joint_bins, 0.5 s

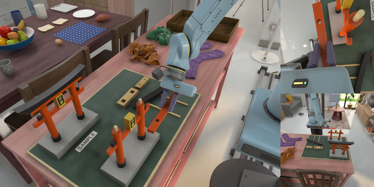R joints -19 27 10 123 64 39 42, 426 315 196, -1 66 -75, 100 2 0, 19. Torso joints 540. Base. Camera 232 748 660, 41 -63 -66, -85 -52 -3

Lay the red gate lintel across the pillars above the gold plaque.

94 135 110 62 67 149 215 0 128 128 128 128
